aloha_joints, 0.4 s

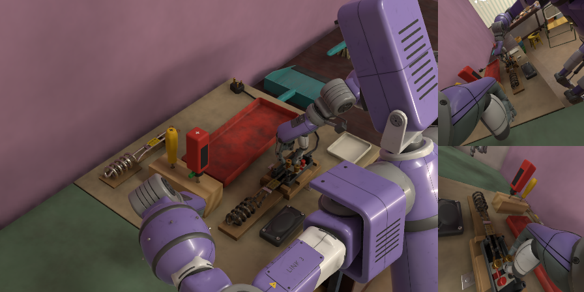R joints 113 51 -89 129 65 -56 31, 434 -49 904, -1 1 -100, 61 79 0, 7, tips 16 32 124, 16 63 125, 7 44 65, -10 42 57. L joints 109 106 -73 119 126 -73 -59, 329 359 982, 0 0 -100, -36 93 0, 0, tips 21 -44 80, 17 -46 124, 6 -44 75, -10 -40 66. Torso joints 375. Base. Camera -335 856 1926, 58 -50 -64, -64 -77 2
[1.904, 1.851, -1.282, 2.076, 2.207, -1.273, -1.030, 0.00, 0.021, -0.044, 0.080, 0.017, -0.046, 0.124, 0.006, -0.044, 0.075, -0.010, -0.040, 0.066, 1.966, 0.891, -1.557, 2.246, 1.134, -0.975, 0.549, 0.07, 0.016, 0.032, 0.124, 0.016, 0.063, 0.125, 0.007, 0.044, 0.065, -0.010, 0.042, 0.057, 0.375, 0.000, 0.000, 0.000]

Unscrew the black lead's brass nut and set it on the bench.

[1.904, 1.851, -1.282, 2.076, 2.207, -1.273, -1.031, 0.00, 0.021, -0.044, 0.080, 0.017, -0.047, 0.125, 0.006, -0.044, 0.075, -0.010, -0.040, 0.067, 1.970, 0.896, -1.559, 2.228, 1.190, -0.949, 0.455, 0.03, 0.014, 0.033, 0.124, 0.016, 0.057, 0.125, 0.007, 0.043, 0.075, -0.010, 0.040, 0.066, 0.375, 0.000, 0.000, 0.000]
